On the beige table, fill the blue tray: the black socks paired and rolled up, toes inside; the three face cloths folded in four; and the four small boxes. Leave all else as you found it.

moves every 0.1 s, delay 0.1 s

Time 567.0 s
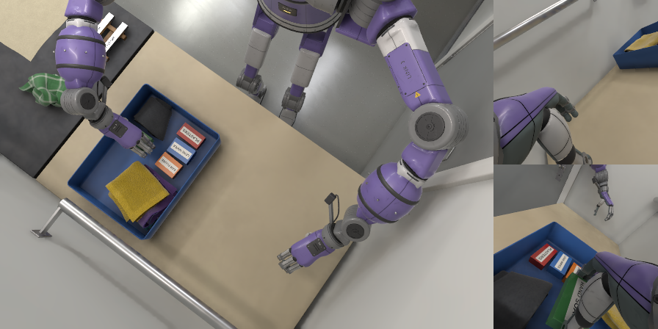C582 R418803313500600500581500441087t515493625i520598627m504592626r487592621e406738395 L529795233479597485580526554066t515494624i521413625m504413625r487413622e594710298

R501519499
R500519500
R500518500
R501514500
R500510500
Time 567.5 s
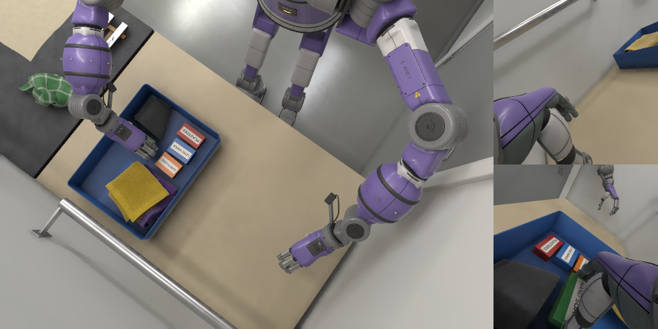C582 R418814313500600500581500441087t515493625i520598627m504592626r487592621e407743393 L529795233479597485580526554066t515494624i521413625m504413625r487413622e594710298

R500509500
R500508500t500507502i500502500e500501497
R500506499
R500504500
Ri500499500
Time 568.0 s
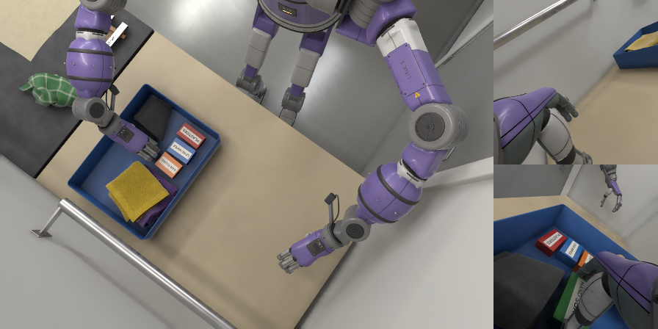C582 R418819313500600500581500441088t515494625i521599626m504593626r487593621e408745391 L529795233479597486580526554066t515494624i521413625m504413625r487413622e594710298

R500501500
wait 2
Rt499504501m501497500
R500501501t500501500m500499500r500499500
R499501501t500499500i500501500m500501500r500501500
Rt500499500i500502500m500501500r500502500
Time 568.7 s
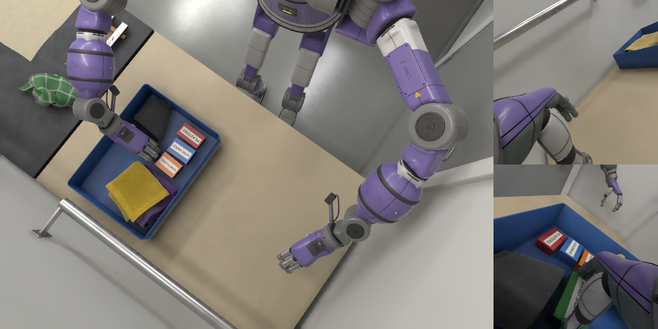C582 R418819313500600500581500441088t515493625i520598626m504594626r487593621e408745391 L529795233479597485580526554066t515494624i521413625m504413625r487413622e594710298

Rt500498499i500502499m500502500r500502500
Rt500498499i500502499m500502500r500503500
Ri500502499m500503500r500503500
Ri500504499
hold
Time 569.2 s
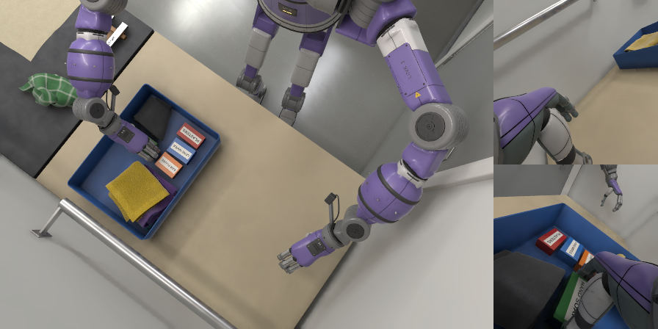C582 R418820313500600500581500441092t515491624i520600626m504597626r487597621e408745391 L529795233479597485580526554066t515494624i521413625m504413625r487413622e594710298

Rt500501501i500504499
Rt500500501m500504500r500504500
Rt500499500m500507500r500506500
Rr500506500
Rr500504500
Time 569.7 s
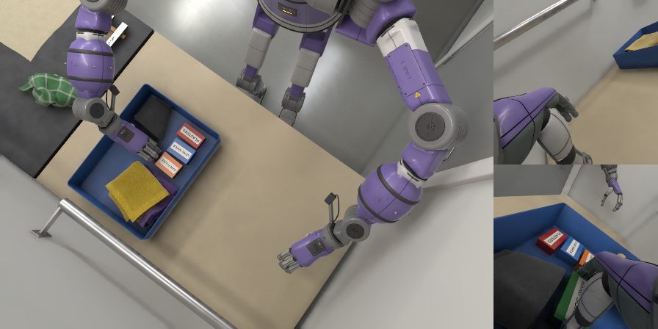C582 R418820313500600500581500441096t515491624i521604625m504602626r487601621e408745391 L529795233479597485580526554066t515494624i521413625m504413625r487413622e594710298

Rt500499500
hold
R500499500
hold
R499498501
R500492501
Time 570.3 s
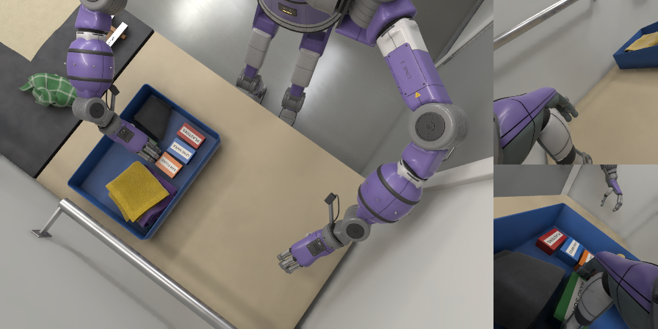C582 R418819313500600500581500441096t515489624i521604625m504605626r487605621e408745391 L529795233479597485580526554066t515494624i521413625m504413625r487413622e594710298

R500484500
R500475500500501500500
R500469500
R501467501500502500500
R501467502500503500500
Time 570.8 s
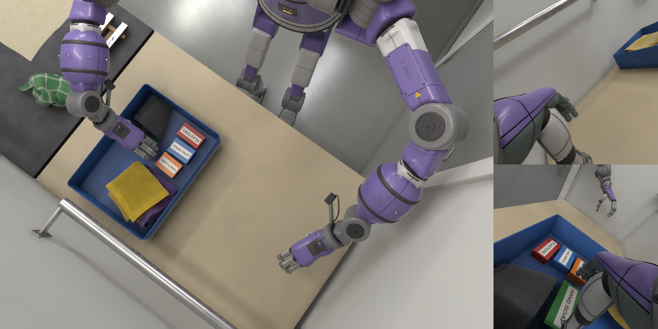C582 R418808313500600500580500440096t515489624i521604625m504605626r487605621e406741394 L529795233479597485580526554066t515494624i521413625m504413625r487413622e594710298

R502467503500505500500e494482511
R502469505500506499500
R502470509499510499500
R502475514499513499500
R502479516498515498500
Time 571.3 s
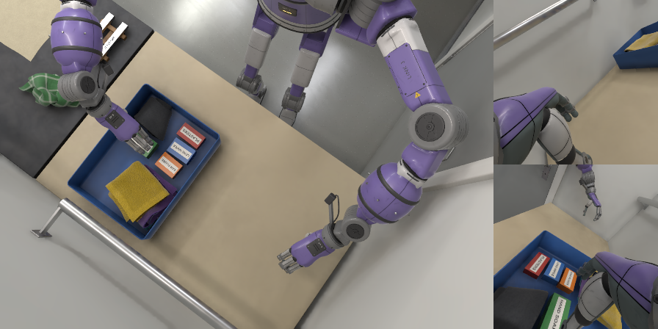C582 R419791316500600499571499430096t515489624i521604625m504605626r487605621e403732402 L529795233479597486580526554066t515494624i521413625m504413625r487413622e594710298

R502481517498516498500
R502483517498516498500
R502483517498516498500
R502484517498516498500
R503485517497516498500
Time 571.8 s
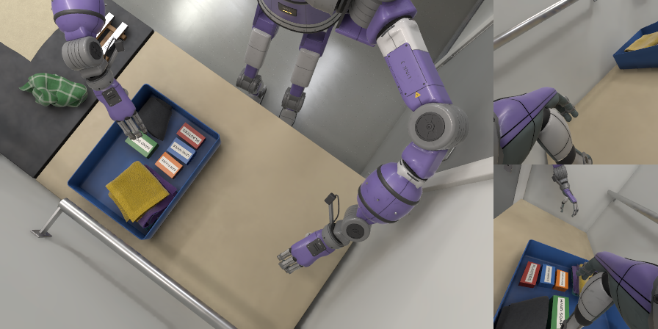C582 R420781326502600495547494412096t515489624i521604625m504605626r487605621e402726420 L529795233479597485580526554066t515494624i521413625m504413625r487413622e594710298

R503487518497516499500
R504489519498516499500
R505493519498516499500
R506495520497517499500
R506496519496516499500
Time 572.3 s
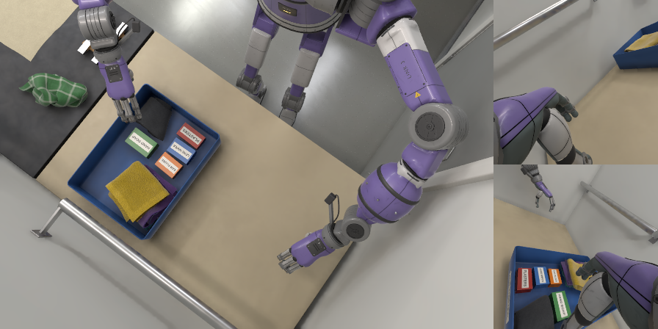C582 R422775335501599489519489402096t515489624i521604625m504605626r487605621e406720436 L529795233479597485580526554066t515494624i521413625m504413625r487413622e594710298

R506495520497516499500
R506495520497516500500
R505496519497516500500
R503497516497515499500e511499518
R501498509498509499500e507502510
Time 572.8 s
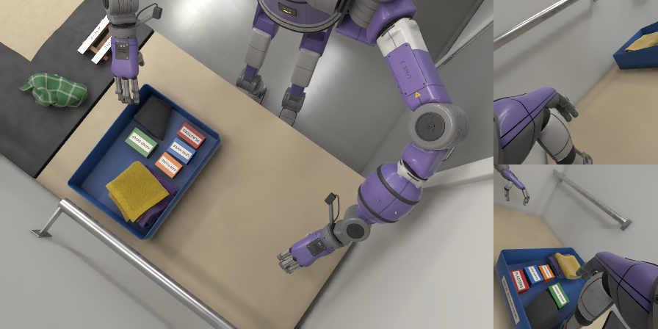C582 R425772346497598483489482402096t515489624i521604625m504605626r487605621e412715449 L529795233479597485580526554066t515494624i521413625m504413625r487413622e594710298

R501499503e502501504
hold
hold
hold
hold
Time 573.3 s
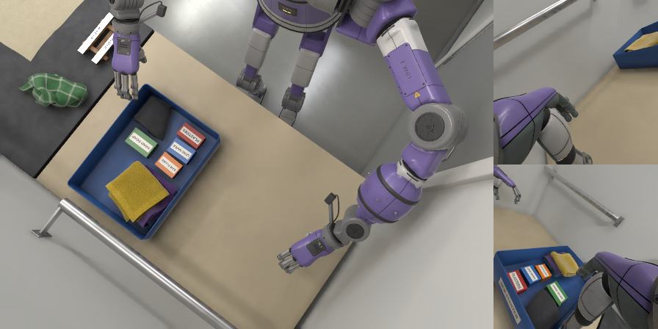C582 R425772347497598482484481403096t515489624i521604625m504605626r487605621e414715452 L529795233479597486580526554066t515494624i521413625m504413625r487413622e594710298

hold
hold
hold
hold
hold
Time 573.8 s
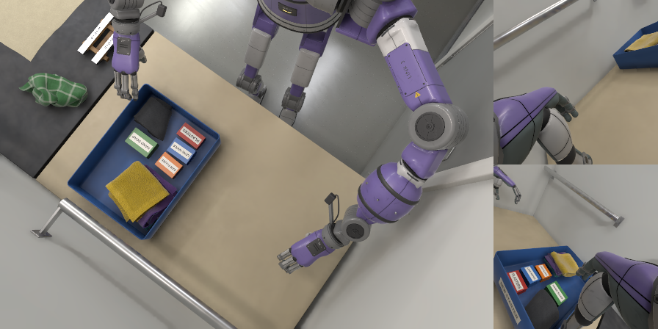C582 R425772347497598482484481403096t515489624i521604625m504605626r487605621e414715452 L529795233479597485580526554066t515494624i521413625m504413625r487413622e594710299

hold
hold
hold
hold
hold
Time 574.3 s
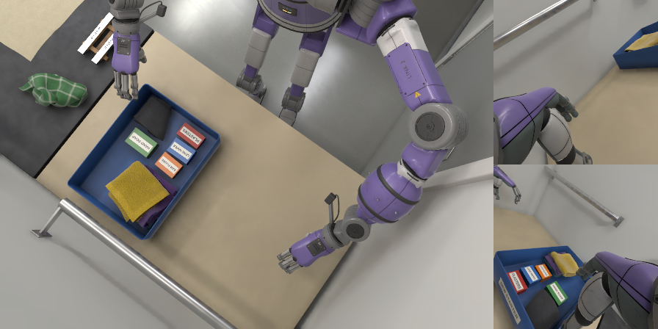C582 R425772347497598482484481403096t515489624i521604625m504605626r487605621e414715452 L529795233479597485580526554066t515494624i521413625m504413625r487413622e594710299

done
